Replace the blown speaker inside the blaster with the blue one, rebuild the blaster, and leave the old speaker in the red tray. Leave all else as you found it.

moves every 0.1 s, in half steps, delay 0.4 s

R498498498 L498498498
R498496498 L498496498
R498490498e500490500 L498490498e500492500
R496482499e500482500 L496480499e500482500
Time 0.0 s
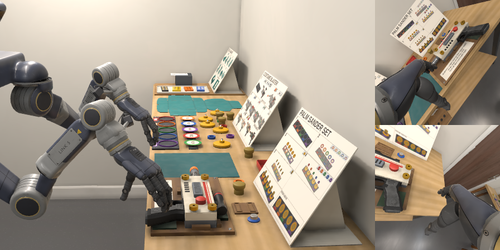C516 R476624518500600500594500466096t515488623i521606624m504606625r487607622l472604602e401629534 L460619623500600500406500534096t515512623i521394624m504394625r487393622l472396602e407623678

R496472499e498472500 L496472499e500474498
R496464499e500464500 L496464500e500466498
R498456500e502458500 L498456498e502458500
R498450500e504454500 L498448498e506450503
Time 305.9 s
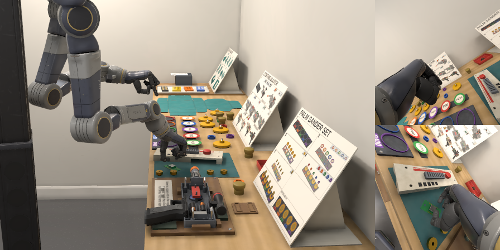C516 R489651658500600500580500560012t517528607i517566608m506543574r490540567l479539560e434593572 L470600716564577502423564497000t521456580i517453624m506456574r490460566l478461559e378588654

R498512498t501505500
Rt500505500i501494500
Rt500502500
Rt500500498i500497498m500500499r500500499l500500499
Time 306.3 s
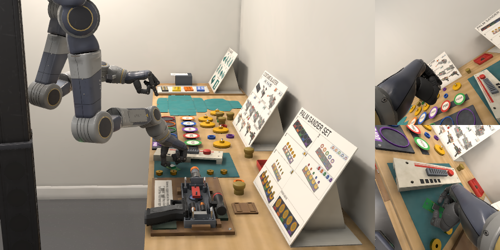C516 R489657658500600500580500560011t517529607i517565608m506543574r490540567l479539560e435593572 L470600716564577502423564497000t521456580i517453624m506456574r490460566l478461559e378588654

Rt500502497i500496497m500500497r500500497l500500497
R498498500t500504497i501494496
R498486500m500500497r500500497
R500470496500502498500t500505498i501493497m500500497r500500497l501500498
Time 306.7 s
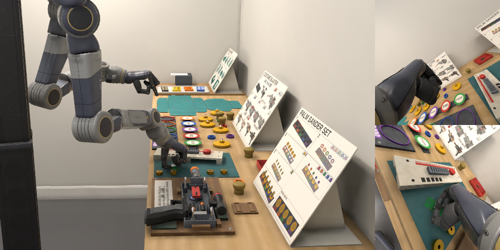C516 R489657658500600500580500561006t518532607i518561609m506543574r490540567l479539560e435593572 L470600716564577502423564497000t521456580i517453624m506456574r490460566l478461559e378588654

R504446484500506498500m500500497l501501498
R506426466500512500500m500500497r500500497l501501498
R514428438500518500500m500500497r500500497l500500498
R522444412500522500500
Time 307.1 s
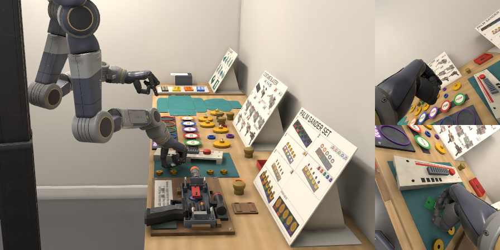C516 R489654658500600500580500560006t518532606i518561608m506544570r490540563l479539557e434593572 L471600716564577502423564497000t521456580i517453624m506456574r490460566l478461559e378588654

R528466396500524500500m500500497r500501497l500500498
R530484388500526500500
R530496386500528500500m500500497r500501498l500501498
R530500388498528500500
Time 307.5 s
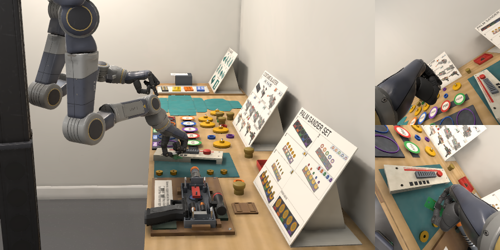C516 R492641649500600501586499551005t518532606i518561608m506544567r490540560l479540554e423593569 L470600716564577502423564497000t521456580i517453624m506456574r490460566l478461559e378588654

R530500388498528500500
R530500388498528500500m500501499r500501499l500501499
R530500388500526500500e480494522
R530502390500522500500
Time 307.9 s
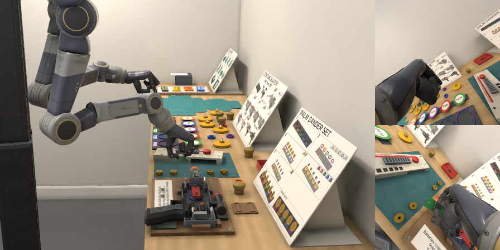C516 R499638622500600501595500531005t518532606i518561608m506544564r490541557l478541552e409591570 L470600716564577502423564497000t521456580i517453624m506456574r490460566l478461559e378588654

R524512406500518500500m500501500r499502499
R518520428498514500500
R510524456498508500500
R504524480500504498500
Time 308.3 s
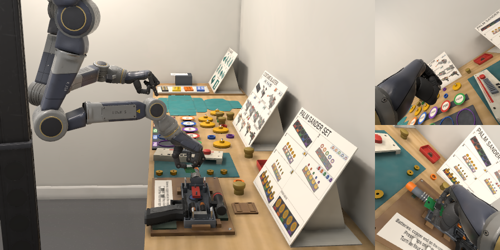C516 R506638597500600501599500512006t518532606i518561608m506545563r490542556l478542551e405589574 L470599716564577502423564497000t521456580i517453624m506456574r490460566l478461559e378588654

R500514494
R498504500
hold
hold
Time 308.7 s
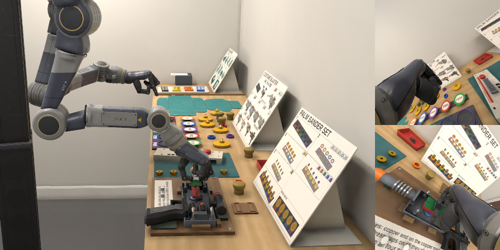C516 R509642587500600500600500505006t518532606i518561608m506545563r489543556l478542551e405590575 L471599716564577502423564497000t521456580i517453624m506456574r490460566l478461559e378588654

hold
hold
hold
hold
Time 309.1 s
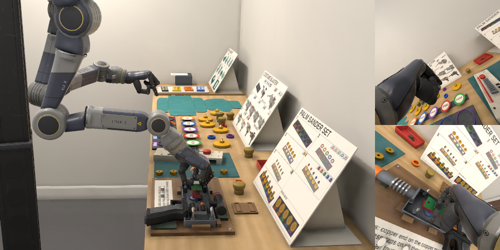C516 R509644587501600500600499505006t518532606i518561608m506545563r489543556l478542551e405590575 L471600716564577502423564497000t521456580i517453624m506456574r490460566l478461559e378588654

hold
R498504496502500500500
R496508496504500500500
R496506498504500500500
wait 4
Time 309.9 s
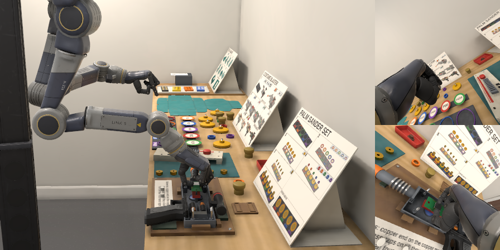C516 R509645586500600502600499505006t518532606i518561608m506545563r489543556l478542551e405590575 L471599716564577502423564497000t521456580i517453624m506456574r490460566l478461559e378588654

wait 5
R498502500502500500500
R498504500
R500506498
R500506498
R498506498
R498508500
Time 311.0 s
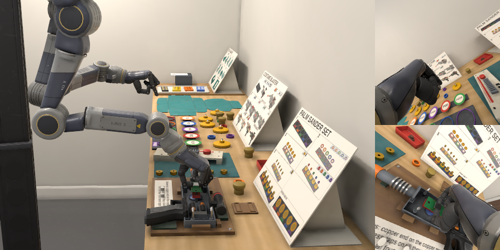C516 R509645586500600504600500505006t518532606i518561608m506545563r489543556l478542551e405590575 L471600716564577502423564497000t521456580i517453624m506456574r490460566l478461559e378588654

R498510500
hold
hold
hold
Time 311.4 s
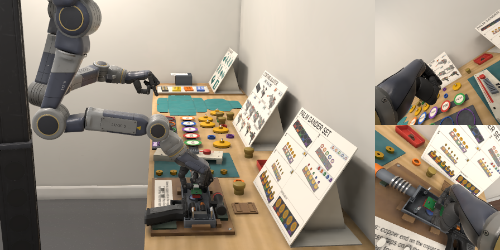C516 R509647586500600504600500505006t518532606i518561608m506545563r489543556l478542551e405590575 L471599716564577502423564497000t521456580i517453624m506456574r490460566l478461559e378588654

Rt500502499i501496498
Rt501500500i500499500
Rt500498500i500502500
Rt500497500i500503500
Rt499495501i499504500
Rt499496500i499504500
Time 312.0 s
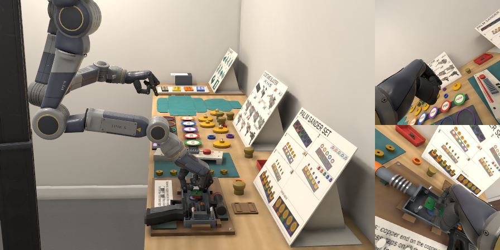C516 R509648586500600503600499505006t518532606i518561608m506545563r489543556l478542551e405590575 L471600716564577502423564497000t521456580i517453624m506456574r490460566l478461559e378588654

Rm500499505r500499502l500500502
Rl500500503
R498494500 L502498486500502500500
R498486498r500500502 L510498466500506502500
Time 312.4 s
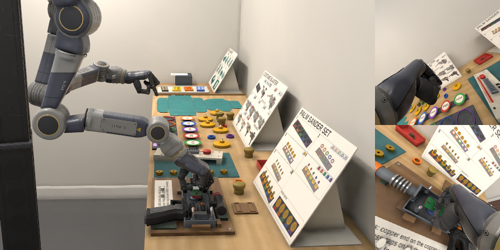C516 R509648586500600504600499505012t518528607i517565608m506545563r489543556l478542551e405590575 L471599716564577502423564497000t521456580i517453624m506456574r490460566l478461559e378588654

R496476500t500501500i500499499m500499507r500498508l501497506 L522500438500514502500
R492466502t501503499i501496498m500499505r500498507l501497505 L534498410500522504500
R472462516500498498500t500503500i500497500m500500505r500499506l501498505 L538498394502530506500
R442466534498500496500t500501500i500499500 L540498390502534506500
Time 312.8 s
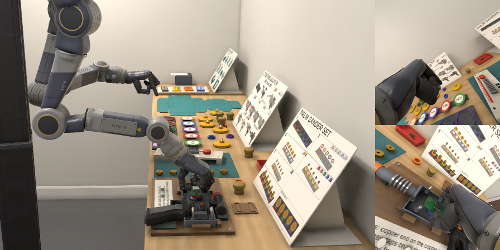C516 R509647586500600504600499505014t517526606i517567608m506544568r490542558l478542554e405590575 L471599714564577501423564498000t521456580i517453624m506456574r490460566l478461559e377588653

R416478550498500494500t500503499i500497499m500500499r500500499l501501499 L540498390502538506500
R404494558496500492500t500499500i500499500m500500501r500500501l501500500 L540498390502542508500
R412514554496502492500t500501499i500497499m499500500r500500499l500500499e418446526 L542498390502546508500
R432534544t500501501i500500501m500500502r500500501l500500501e442456530 L544498390502546508500
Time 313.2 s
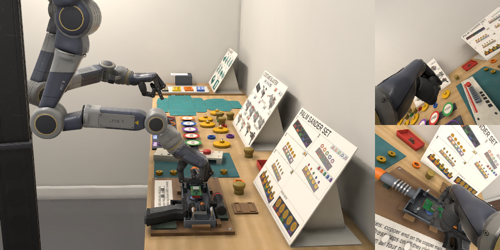C516 R503639590502600503600498505010t517529606i518564608m506544573r490540566l478539560e398587575 L480600691559580488422560516000t521456580i517453624m506456574r490460566l478461559e372587655

R456542530500500498500t500502500i500499500m500500501e470476512 L546498390504548508500
R480536514t501504499i501497499m500500498r500500498l500500498e490494496 L546500388506550508500
R494524502t500500501i500501500m500501500r500500501l501500500e500502494 L546504388508548508500
Rt500499501m500500501r500500501 L544510388508548506500
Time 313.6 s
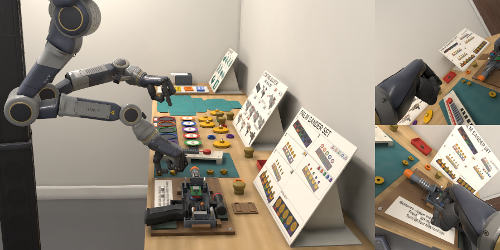C516 R485642601507600500600493504008t517530605i518562607m506543573r490540565l479539559e381576580 L489599666548583472428555542000t521456580i517453624m506456574r490460566l478461559e380591665

Ri499502501l500500501 L542520390506548504500
Rm500500501 L542532392506546504500
L540548400506544504500
L536566408506542502500
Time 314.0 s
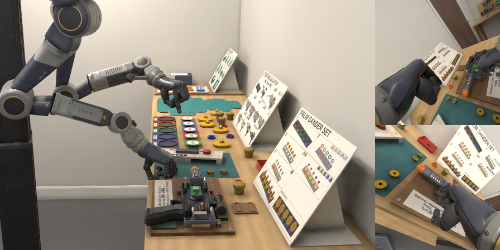C516 R482647603507600500600493504006t518532606i518562607m506544573r490540565l479539559e380576579 L497601644532587463443549566000t521456580i517453624m506456574r490460566l478461559e399593675

L530582424506538500500
L522594442506534500500
R496500500500500498500 L516596460506530500500
L510592476504524500500
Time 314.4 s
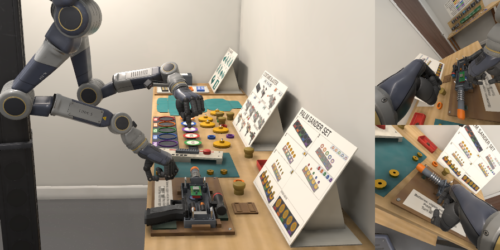C516 R482647603507600500600493504008t517531607i518563608m506543574r490540566l478539559e380576579 L506610621515590460468543585000t521456580i517453624m506456574r490460566l478461559e422589679

R498498500 L504576490502514498500
L500552498500508498500
L500528500
hold
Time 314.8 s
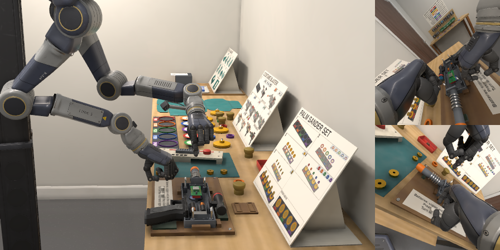C516 R482647603508600500600492504008t517531607i518563608m506543574r490540566l478539559e380575580 L510630609503593462491538592000t521456580i517453624m506456574r490460566l478461559e439580674

hold
L498498502
hold
R498500500
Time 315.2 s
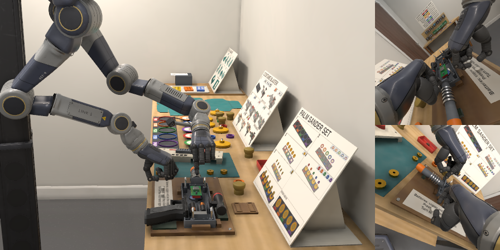C516 R482647603508600500600492504008t517531607i518563608m506543574r490540566l478539559e380575580 L510640608501593462496538592000t521456580i517453624m506456574r490460566l478461559e443577671

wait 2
R500510500
R500520500
R500524500
R500524500
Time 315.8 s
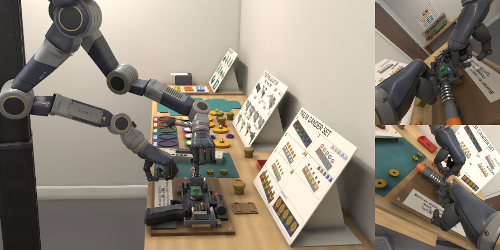C516 R482647603508600500600492504008t517531607i518563608m506543574r490540566l478539559e380575580 L510640608502593462496538592000t521456580i517453624m506456574r490460566l478461559e443577671

R500520500
R498516500
R498512500
R498512500
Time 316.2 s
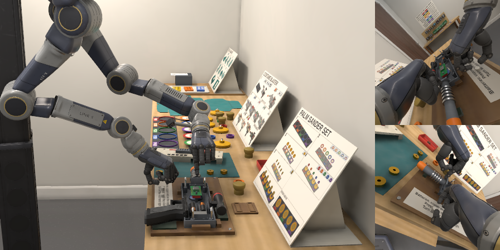C516 R483652603508600500600492504008t517531607i518563608m506543574r490540566l478539559e382577581 L510640608502593462496538592000t521456580i517453624m506456574r490460566l478461559e443577671

hold
hold
Rt500504501i500496500 L498500500
Ri500495500
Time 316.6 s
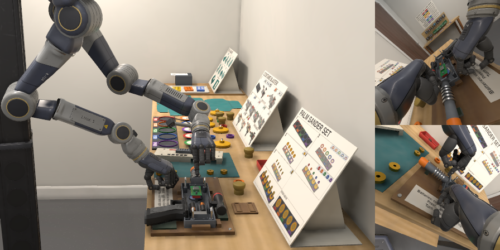C516 R483655603508600500600492504008t517531606i518563608m506543574r490540566l478539559e383577581 L510640608502593462496538592000t521456580i517453624m506456574r490460566l478461559e443577671

hold
Rt501502501i501495500
Rt500498500i500499499
Rt501501499i501497498m500500498r500500498l501500499
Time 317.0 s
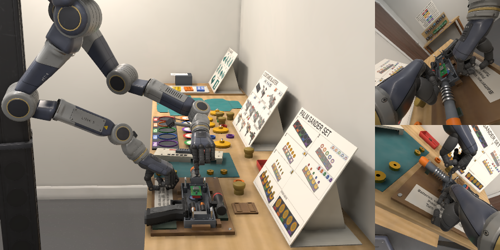C516 R483655603508600500600492504004t517533606i518561608m506543574r490540566l478539559e383577581 L510640608502593462496538592000t521456580i517453624m506456574r490460566l478461559e443577671

Rt501502498i501496497m500500497r500500497l501500497
Rm500500497
Rt500504499i500496499m500500497r500500497
Rm500500497r500500497l501501498
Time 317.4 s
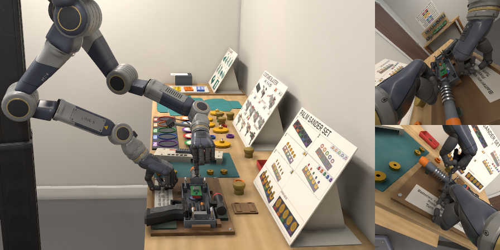C516 R483655603508600500600492504002t517534606i518559608m506543574r490540566l478539559e383578581 L510640608502593462496538592000t521456580i517453624m506456574r490460566l478461559e443577671

Rm500500497l501501498
R498498500i501496498m500500497r500500497l500501498 L498500500
R498488498 L498506500
R498470498t501503499m500500497r500501497l500500498 L498512500
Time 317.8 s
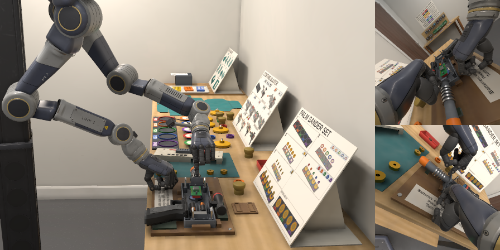C516 R483655603508600500600492504001t518534605i518558607m506544571r490540563l479539556e383577581 L510640608502593462496538592000t521456580i517453624m506456574r490460566l478461559e443577671

R506440498t501501499i500498499l500501498 L498512500
R516416494t501501500m500501499r500502499l500501499 L498508498
R540416484m500500501r500501501l500500501 L498508500
R566430476m500500502 L498510500502500500500
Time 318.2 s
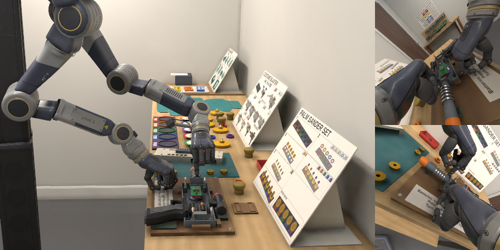C516 R483654603508600500600492504001t517534606i519558608m506544567r490540560l479540554e382577580 L510642608502593462496538592000t521456580i517453624m506456574r490460566l478461559e444576671

R588464470 L498514500
R596500468 L498518500i500498501
R578532472
R550548480 L496518502i499497501
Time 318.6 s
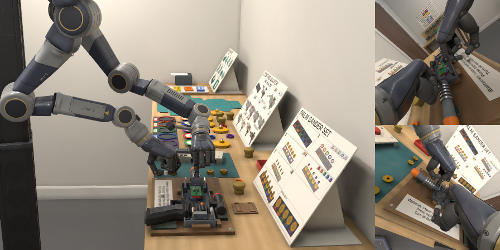C516 R491636599508600500600492504002t518534606i518558608m506544566r490542559l478541554e386581576 L510643608502592462496538592000t521456580i517454624m506456574r490460566l478461559e445575670

R524544488500500500500t500503498
R508530494i501497499m500500499 Li499497501
R502516498r500500499 Li499496501
Rt500501499i500498499r499500500
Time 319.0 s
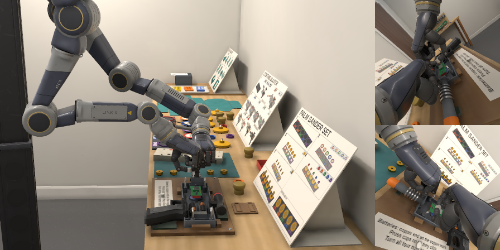C516 R508641594508600500600492505002t518534606i518558608m506544567r490542559l478541554e402588574 L511643608502592461496539592000t521456580i518453624m506456574r490460566l478461559e446574669

R500500500m500500501
Rr500500501 Li499495501
Rl501500501
hold
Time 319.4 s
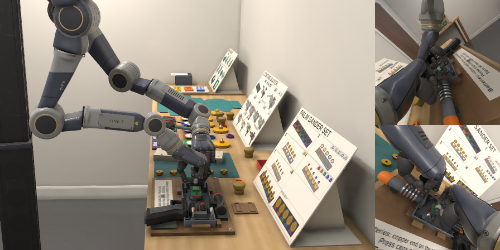C516 R509645593508600500600492505002t518534606i519558608m506544566r490542559l478540554e403589574 L511643608502592462496539592000t521456580i517453624m506456574r490460566l478461559e446574669

Li499496501
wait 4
R502502498
Li499495501
hold
R502500500
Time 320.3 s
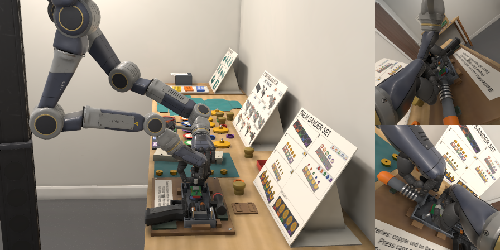C516 R509645593508600500600492505002t518534606i518558608m506544567r490542560l479540555e403589574 L511643608502592462496538592000t521456580i517454624m506456574r490460566l478461559e446574669

Li499494501
hold
R500504500
R500508500
Li499494501
Li499494501
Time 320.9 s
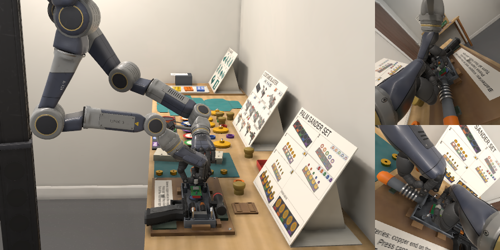C516 R509645593508600500600492505002t518534606i518558608m506544567r490542560l479540555e403589574 L511643608502592462496538592000t521456580i517453624m506456574r490460566l478461559e446574669

Li499493501
hold
Li498492502
hold
Li498491502
Li498491502
Li498490502
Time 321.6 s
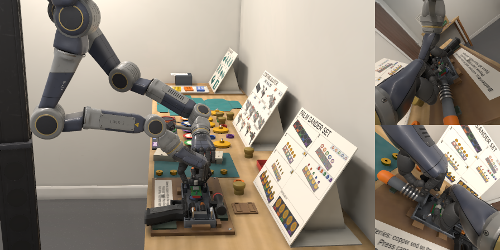C516 R509646594508600500600492505002t518534606i518558608m506544567r490542560l479540555e404589574 L511643609502592462496538592000t521456580i517451625m506456574r490460566l478461559e446574669

Li498490502
Li498489502
hold
Li498490502
Li498490502
hold
R500502498
R500504498
R500506498
R500506498
R498508498
R500508498
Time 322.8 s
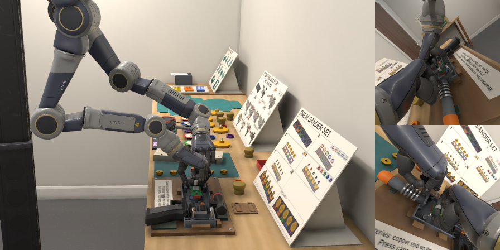C516 R509646594508600500600492505002t518534605i518558608m506544567r490542560l479540555e404589574 L511643609502592462496538592000t521456580i517449625m506456574r490460566l478461559e446574669

hold
Rt499501500i501497499m500500501
hold
hold
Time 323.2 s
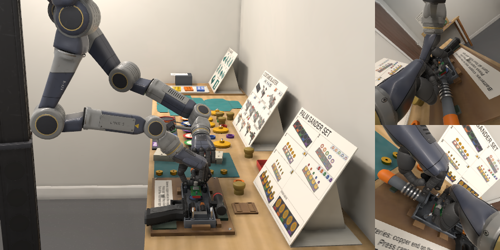C516 R509648594508600500600492505001t518535605i518558608m506544567r490542560l479540555e404589574 L511643609502592462496538592000t521456580i517449625m506456574r490460566l478461559e446574669

R500502498t499502500i500497499
Rt500503499 Li498492501
Rt500501500i500499500
Rt500499500i500501500
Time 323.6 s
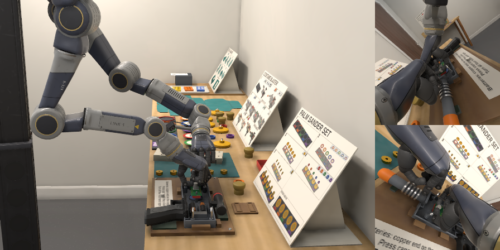C516 R509648594508600500600492505001t517534606i519557608m506544568r490542560l479540555e404589574 L511643609502592462496538592000t521456580i517449625m506456574r490460566l478461559e446574669

Rt500498500i500503500
hold
hold
hold
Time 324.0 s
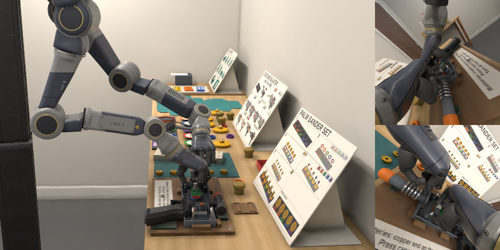C516 R509648594508600500600492505002t517534606i519558608m506544568r490542560l479540555e404589574 L511643609502592462496539592000t521456580i517449625m506456574r490460566l478461559e446574669

R500494498i500501500m500500501r500500501l500500501
R500488496m500500503r500499503l500499502
R500484496m500500504l500499503 Li499492501
R500486496500500500500r500499503
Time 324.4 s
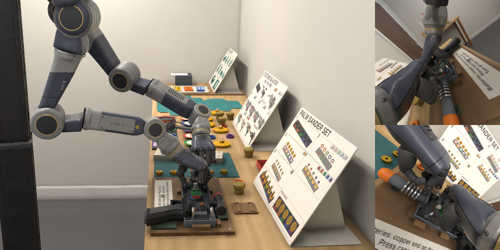C516 R509648594508600500600492504005t517532606i518560608m506544568r490542560l479540555e404589574 L511643609502592462496538592000t521456580i517449625m506456574r490460566l478461559e446574669

R500492498m500500503r500500502l500500502
Rr500500502
R500500498r500500502l500500501 Li498493501
Rt501504500i500496500m500500501l501500501
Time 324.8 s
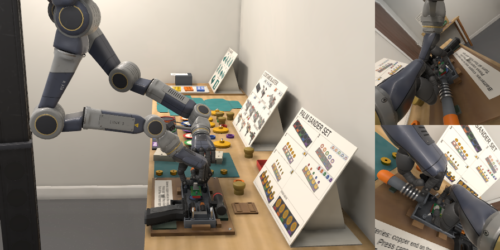C516 R509645593508600500600492505005t517532606i518561608m506544572r490541563l479539557e403589574 L511643609502592462496539592000t521456580i517449625m506456574r490460566l478461559e446574669

Rt500505500i500495500
Ri500495500
Ri500495500
Rt500501500i500495500
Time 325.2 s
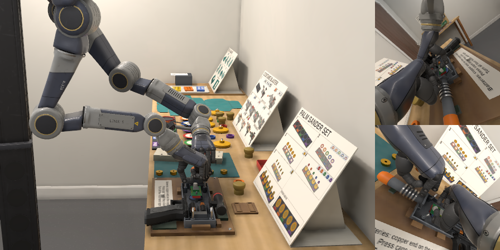C516 R509645593508600500600492505004t517533606i518561608m506543574r490540566l478539559e403589574 L511643609502592462496539592000t521456580i517449625m506456574r490460566l478461559e446574669

Rt501501500i501495499
Rt500502500
Rt500504500
Ri500499500
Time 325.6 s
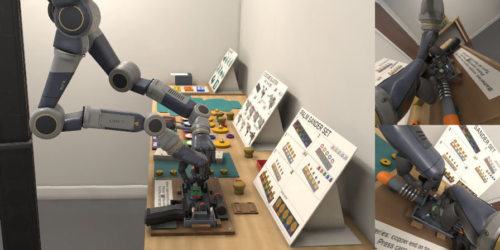C516 R509645593508600500600492505000t517537606i519554608m507543574r490541566l479539559e403589574 L511643609502592462496539592000t521456580i517450625m506456574r490460566l478461559e446574669

Rt500504500
Rt500501499i500498499
Rt501502498i501497498m500500497r500500498l500500498
R500502498r500500497
